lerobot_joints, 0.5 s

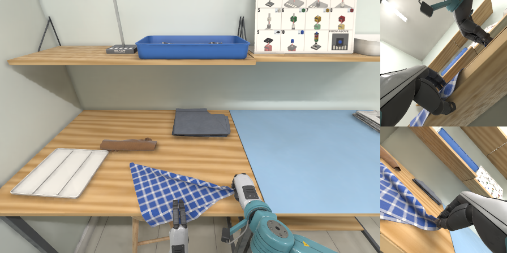R joints 35 39 -60 119 -28 -67 75, 537 -150 827, 58 0 -81, 81 1 58, 0, tips 13 41 125, 20 50 125, 4 48 125. L joints 33 5 -88 59 -94 -96 123, 491 35 776, 99 10 -12, -12 -1 -99, 42, tips 16 -18 125, 21 -75 125, 4 -75 125. Torso joints 244. Base. Head 0 34. Camera 183 0 1316, 83 0 -56, 0 -100 0
{"right_j1.pos": 34.6, "right_j2.pos": 38.5, "right_j3.pos": -59.9, "right_j4.pos": 119.5, "right_j5.pos": -28.4, "right_j6.pos": -67.3, "right_j7.pos": 75.4, "right_grip.pos": 0, "right_thumb_x.pos": 13.1, "right_thumb_y.pos": 40.7, "right_thumb_z.pos": 125.1, "right_index_x.pos": 19.9, "right_index_y.pos": 49.7, "right_index_z.pos": 125.3, "right_middle_x.pos": 3.8, "right_middle_y.pos": 48.3, "right_middle_z.pos": 124.7, "left_j1.pos": 33.4, "left_j2.pos": 5.0, "left_j3.pos": -87.7, "left_j4.pos": 59.3, "left_j5.pos": -94.3, "left_j6.pos": -96.5, "left_j7.pos": 123.1, "left_grip.pos": 44, "left_thumb_x.pos": 15.5, "left_thumb_y.pos": -18.0, "left_thumb_z.pos": 124.8, "left_index_x.pos": 21.1, "left_index_y.pos": -74.7, "left_index_z.pos": 125.4, "left_middle_x.pos": 4.1, "left_middle_y.pos": -75.1, "left_middle_z.pos": 125.1, "t1.pos": 243.9, "forward.pos": 0.0, "left.pos": 0.0, "turn_left.pos": 0.0, "pan.pos": 0.0, "tilt.pos": 34.4}

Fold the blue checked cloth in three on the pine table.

{"right_j1.pos": 34.6, "right_j2.pos": 38.6, "right_j3.pos": -59.9, "right_j4.pos": 119.5, "right_j5.pos": -28.4, "right_j6.pos": -67.3, "right_j7.pos": 75.4, "right_grip.pos": 0, "right_thumb_x.pos": 16.5, "right_thumb_y.pos": 58.3, "right_thumb_z.pos": 118.8, "right_index_x.pos": 19.8, "right_index_y.pos": 39.5, "right_index_z.pos": 121.1, "right_middle_x.pos": 4.1, "right_middle_y.pos": 44.1, "right_middle_z.pos": 122.6, "left_j1.pos": 32.0, "left_j2.pos": 5.8, "left_j3.pos": -88.0, "left_j4.pos": 62.3, "left_j5.pos": -94.9, "left_j6.pos": -97.4, "left_j7.pos": 120.7, "left_grip.pos": 44, "left_thumb_x.pos": 15.5, "left_thumb_y.pos": -18.0, "left_thumb_z.pos": 124.9, "left_index_x.pos": 21.3, "left_index_y.pos": -75.4, "left_index_z.pos": 125.5, "left_middle_x.pos": 4.1, "left_middle_y.pos": -75.4, "left_middle_z.pos": 125.2, "t1.pos": 243.9, "forward.pos": -0.1, "left.pos": 0.0, "turn_left.pos": 0.0, "pan.pos": 0.2, "tilt.pos": 34.4}
